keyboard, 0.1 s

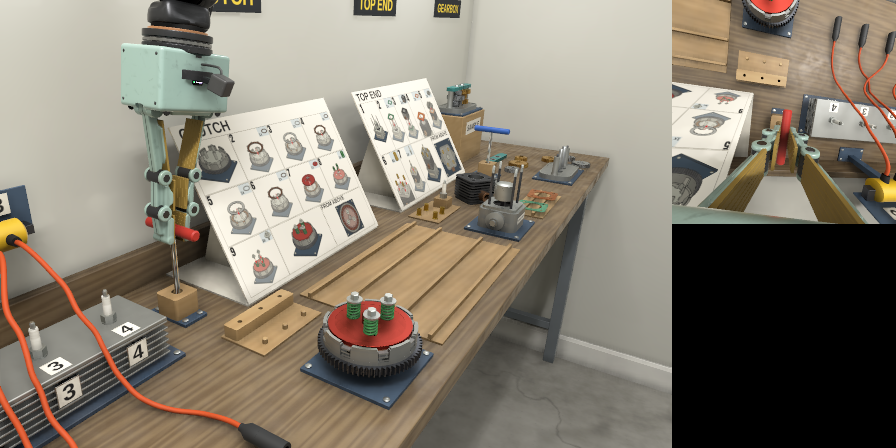R -228 283 710, -9 99 -12, -54 -15 -83, 14. Camera 1250, 1 36 93, 100 -2 0

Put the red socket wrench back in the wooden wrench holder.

> f2 x14
